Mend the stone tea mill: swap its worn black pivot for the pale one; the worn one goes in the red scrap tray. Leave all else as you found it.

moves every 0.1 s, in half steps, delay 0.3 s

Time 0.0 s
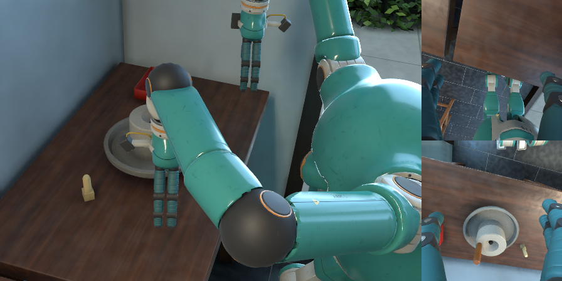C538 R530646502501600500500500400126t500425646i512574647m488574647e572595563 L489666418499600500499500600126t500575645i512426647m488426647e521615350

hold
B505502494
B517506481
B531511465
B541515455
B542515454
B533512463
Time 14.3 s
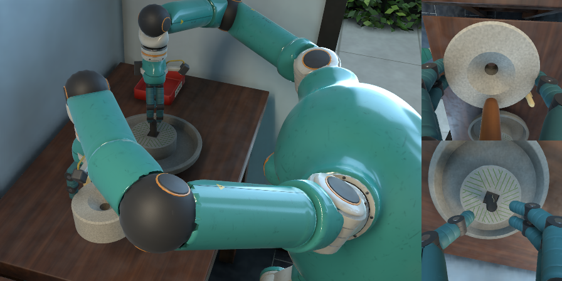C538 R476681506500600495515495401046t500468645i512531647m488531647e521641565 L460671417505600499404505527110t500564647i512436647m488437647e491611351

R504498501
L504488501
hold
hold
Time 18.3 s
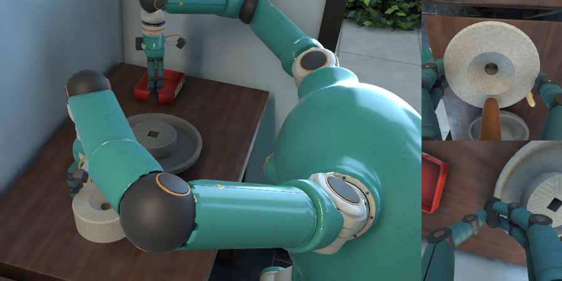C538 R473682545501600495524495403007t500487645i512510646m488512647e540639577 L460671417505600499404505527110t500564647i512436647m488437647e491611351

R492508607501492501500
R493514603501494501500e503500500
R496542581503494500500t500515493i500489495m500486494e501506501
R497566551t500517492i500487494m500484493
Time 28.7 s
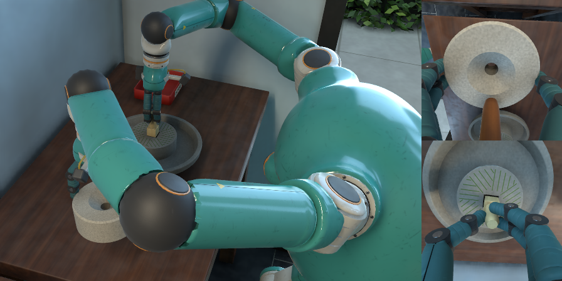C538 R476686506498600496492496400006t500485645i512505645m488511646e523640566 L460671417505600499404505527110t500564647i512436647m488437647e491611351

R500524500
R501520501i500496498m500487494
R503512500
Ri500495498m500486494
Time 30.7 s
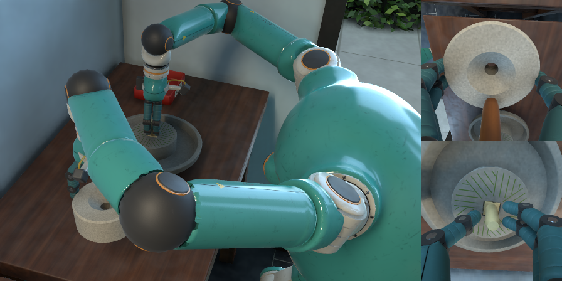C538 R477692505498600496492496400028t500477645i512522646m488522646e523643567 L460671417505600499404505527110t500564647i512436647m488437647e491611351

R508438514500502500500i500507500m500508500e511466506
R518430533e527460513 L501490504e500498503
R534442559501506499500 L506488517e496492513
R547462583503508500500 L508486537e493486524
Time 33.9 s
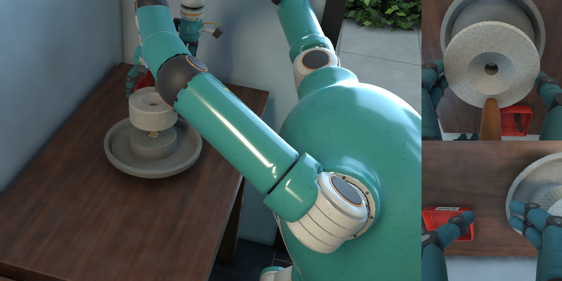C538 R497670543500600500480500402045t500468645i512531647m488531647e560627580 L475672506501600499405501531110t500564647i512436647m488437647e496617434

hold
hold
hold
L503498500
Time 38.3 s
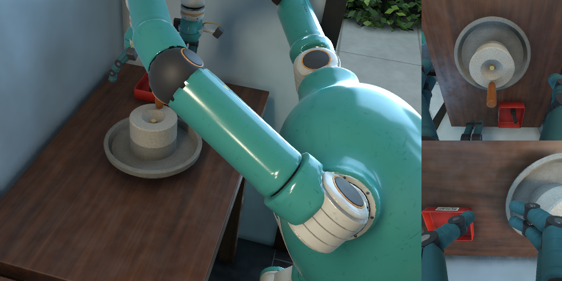C538 R497670543500600501480501402045t500468645i512531647m488531647e560627580 L472655494500600500405501532126t500584640i512417642m488417641e493607423

hold
hold
hold
hold
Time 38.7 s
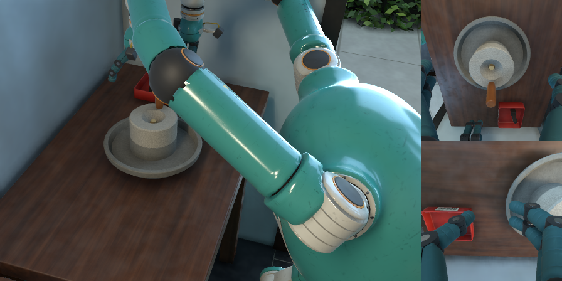C538 R497670543500600501480501402045t500468645i512531647m488531647e560627580 L472655494500600500405501532126t500584640i512417642m488417641e493607423

hold
hold
hold
hold
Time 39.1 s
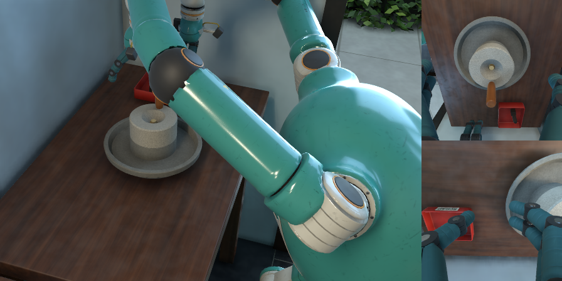C538 R497670543500600501480501402045t500468645i512531647m488531647e560627580 L472655494500600500405501532126t500584640i512417642m488417641e493607423

hold
hold
hold
hold
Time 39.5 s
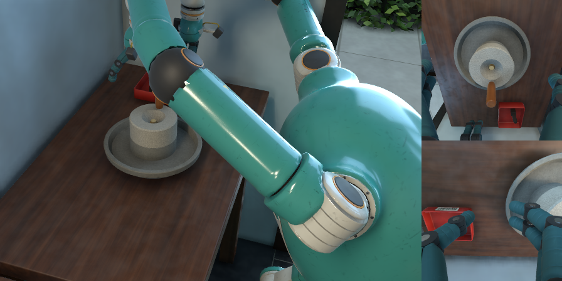C538 R497670543500600501480501402045t500468645i512531647m488531647e560627580 L472655494500600500405501532126t500584640i512417642m488417641e493607423

hold
hold
hold
hold
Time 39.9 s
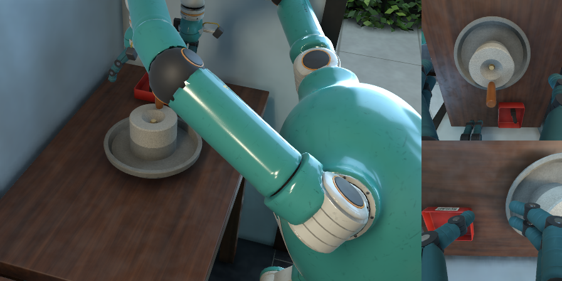C538 R497670543500600501480501402045t500468645i512531647m488531647e560627580 L472655494500600500405501532126t500584640i512417642m488417641e493607423

done
